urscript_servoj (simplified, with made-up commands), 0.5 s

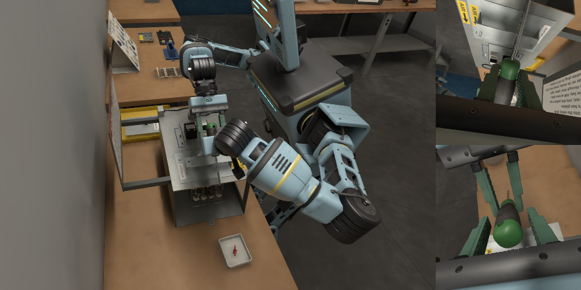R joints 129 6 -80 92 106 -56 -1, 420 186 1162, 0 71 -71, 100 -1 -1, 56. L joints 129 68 -81 113 -48 77 -41, 420 219 1141, -1 -66 -75, 100 0 -1, 28. Torso joints 421. Base. Camera 618 822 1715, -24 -71 -66, -96 27 6
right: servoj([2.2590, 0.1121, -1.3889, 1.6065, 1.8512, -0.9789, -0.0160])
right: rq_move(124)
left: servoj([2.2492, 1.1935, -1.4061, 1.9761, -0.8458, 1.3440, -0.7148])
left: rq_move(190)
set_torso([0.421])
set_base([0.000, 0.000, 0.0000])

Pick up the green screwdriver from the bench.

right: rq_move(255)
left: rq_move(255)
